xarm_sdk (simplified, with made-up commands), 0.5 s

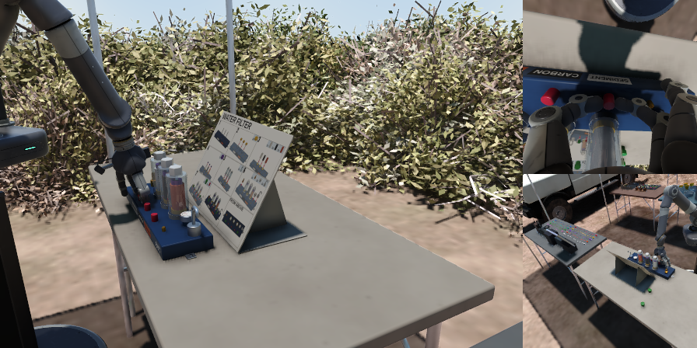R 425 251 50, 5 19 -98, -85 52 6, 17, tips 0 -22 157, 30 94 176, 0 18 160, -30 95 176. Base. Camera 1301 -676 518, -42 85 -31, 90 43 -2
arm.set_servo_cartesian([425.3, 251.3, 50.4, 176.6, 11.1, -122.1])
arm.set_gripper_position(92)
arm.move_thumb(0.0, -22.3, 157.0)
arm.move_index(30.3, 94.2, 175.8)
arm.move_middle(0.0, 17.5, 159.7)
arm.move_ring(-30.3, 95.0, 176.0)
base.move(0.0, 0.0, 0.0)

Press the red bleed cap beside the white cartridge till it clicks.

arm.set_servo_cartesian([428.8, 254.8, 72.2, 176.6, 11.1, -122.1])
arm.set_gripper_position(122)
arm.move_thumb(0.0, -23.5, 157.9)
arm.move_index(30.3, 115.4, 163.7)
arm.move_middle(0.0, 21.0, 159.8)
arm.move_ring(-30.3, 115.0, 164.4)
